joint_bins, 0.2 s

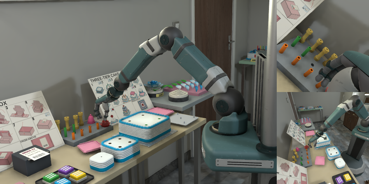R joints 29 41 92 3 -1, 654 -313 877, 10 -7 -99, 88 -47 12, 22, tips 15 28 125, 24 65 125, 7 65 125. Torso joints 570. Base. Camera 167 1212 1413, 18 -95 -25, -98 -18 -5

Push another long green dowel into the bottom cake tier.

122 149 89 146 129 58 128 128 128 128 128 128 128 128 128 128 128 128 128
